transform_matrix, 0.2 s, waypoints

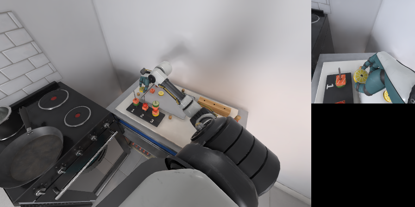R 520 -375 162, 10 37 -92, 97 -25 0, 25, tips 16 18 124, 15 72 126, 6 44 67, -9 41 59, -21 40 54. Base. Head -43 50. Camera 47 -57 689, 47 -43 -77, -68 -73 0
matrix: 0.234 0.967 0.100 0.520 0.894 -0.254 0.370 -0.375 0.383 0.003 -0.924 0.162; gripper: 0.025; thumb: 0.016 0.018 0.124; index: 0.015 0.072 0.126; middle: 0.006 0.044 0.067; ring: -0.009 0.041 0.059; little: -0.021 0.040 0.054
base: 0.000 0.000 0.000
head: -0.745 0.880

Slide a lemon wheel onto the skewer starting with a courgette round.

matrix: 0.226 0.970 0.095 0.514 0.891 -0.245 0.383 -0.350 0.394 -0.002 -0.919 0.203; gripper: 0.010; thumb: 0.016 0.023 0.124; index: 0.016 0.067 0.125; ring: -0.010 0.041 0.059
